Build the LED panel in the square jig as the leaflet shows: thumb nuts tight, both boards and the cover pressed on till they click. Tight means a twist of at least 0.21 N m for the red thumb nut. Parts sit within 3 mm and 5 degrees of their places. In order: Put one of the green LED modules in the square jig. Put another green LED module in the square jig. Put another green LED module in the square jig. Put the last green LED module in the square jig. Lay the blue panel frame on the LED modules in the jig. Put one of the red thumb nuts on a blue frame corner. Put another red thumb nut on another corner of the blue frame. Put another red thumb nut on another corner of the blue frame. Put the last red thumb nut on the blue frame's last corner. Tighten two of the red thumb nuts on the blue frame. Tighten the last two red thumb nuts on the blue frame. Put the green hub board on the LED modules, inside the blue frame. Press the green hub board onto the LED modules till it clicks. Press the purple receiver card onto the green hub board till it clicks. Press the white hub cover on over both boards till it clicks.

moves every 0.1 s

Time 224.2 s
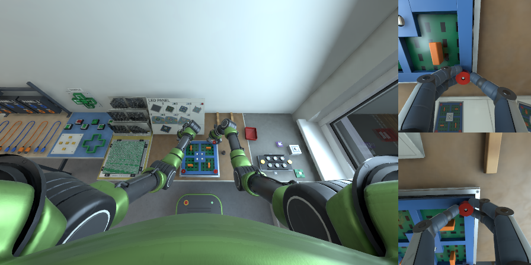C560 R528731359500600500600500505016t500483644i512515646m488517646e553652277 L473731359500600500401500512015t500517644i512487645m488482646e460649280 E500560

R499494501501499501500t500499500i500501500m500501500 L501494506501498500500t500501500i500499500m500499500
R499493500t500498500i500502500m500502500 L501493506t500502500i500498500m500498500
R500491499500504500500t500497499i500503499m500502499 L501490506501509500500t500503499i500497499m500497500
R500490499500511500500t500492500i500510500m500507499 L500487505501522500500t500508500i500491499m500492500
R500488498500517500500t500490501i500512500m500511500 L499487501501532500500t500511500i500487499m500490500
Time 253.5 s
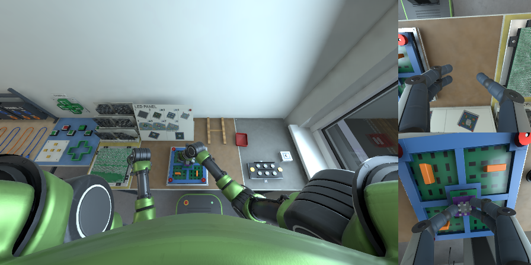C560 R480724318503600501600497500021t500480645i512518646m488518646e550658251 L412712307500600500401500514044t500531645i512470647m488470646e451655221 E500560

R500504499
R500506499501500500500
R501507499
R501508499
R501510498
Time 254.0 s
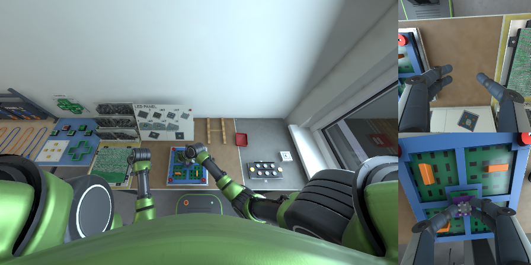C560 R480725319502600502600498500021t500480645i512518646m488518646e550658251 L412712308500600500401500514044t500531645i512470647m488470646e451655222 E500560

R501513499500500500500
R502515499
R502517499
R501515500
hold
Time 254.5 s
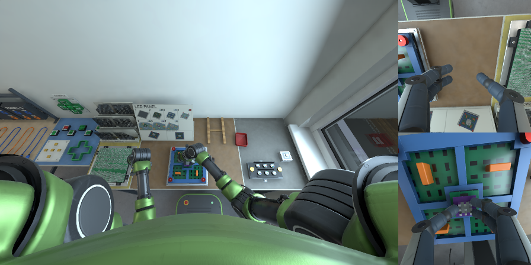C560 R479727319502600502600498500021t500480645i512519646m488519645e549658252 L412712308500600500401500514044t500531645i512470647m488470646e451655222 E500560

hold
hold
R501505499
R501498499
R501496499
hold
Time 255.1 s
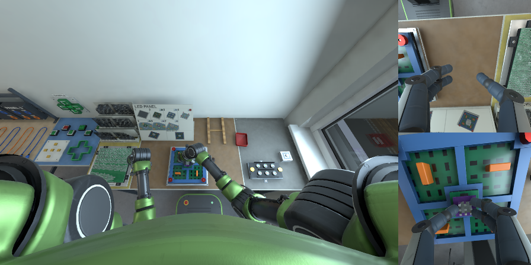C560 R480726318503600501600497500021t500480645i512519646m488519646e550658251 L412712307500600500401500514044t500531645i512470647m488470646e451655221 E500560

hold
hold
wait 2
R500498499t500509497i500494498m500494498
R500499499t500500499i500499500m500499500
Rt500498500i500502500m500502500
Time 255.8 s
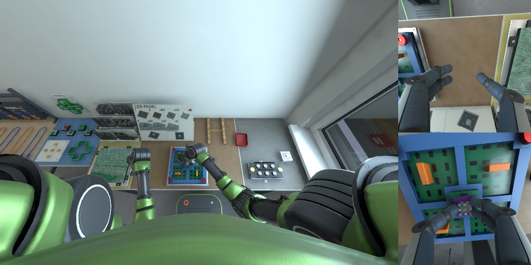C560 R480726318503600502600497500022t500480645i512519646m488519646e550658251 L412712307500600500401500514044t500531645i512470647m488470646e451655221 E500560

R500497499t500497500i500503500m500503500
R501491499t500495501i500504500m500504500
R502483499t500492501i500508500m500508500
R510469499500502500500t500484500i500516500m500516500
R521458500500505500500t500478500i500522500m500522500
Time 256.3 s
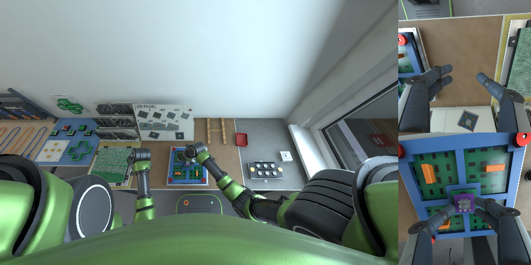C560 R481721318502600502600498500039t500471646i512527647m488527647e551658250 L412712307500600500401500514044t500531645i512470647m488470646e451655221 E500560

R543462502500511500500t500473500i500527500m500527500
R564474504500516500500t500477500i500524500m500524500
R580487505500519500500
R586494506501521500500
R588498506501522500500
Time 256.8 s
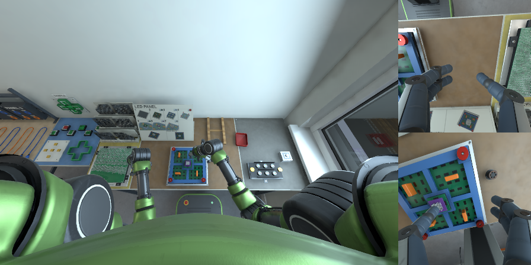C560 R501711320502600501598498482097t500443646i512556647m488556647e559658238 L412712307500600500401500514044t500531645i512470647m488470646e451655221 E500560

R589500506500522500500
R589500506500522500500
R589501506500522500500
R589501506500522499500
R589501506501522499500
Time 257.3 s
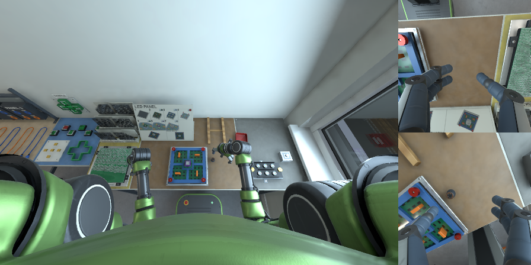C560 R541711323501600501587500450099t500441646i512558647m488558647e555657228 L412712307500600500401500514044t500531645i512470647m488470646e451655221 E500560

R590501506500522499500
R590501507500522499500
R590500507500522500500
R590500507500522500500
R590500507500523499500
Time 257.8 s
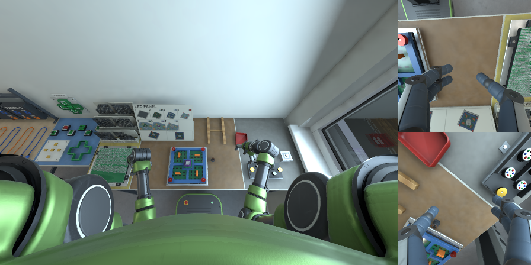C560 R577711326500600501567501426099t500441646i512558647m488558647e551657235 L412712307500600500401500514044t500531645i512470647m488470646e451655221 E500560

R590500507500522499500
R590500507500522499500
R590500507500522499500
R591500507500523500500
R590500507500523500500
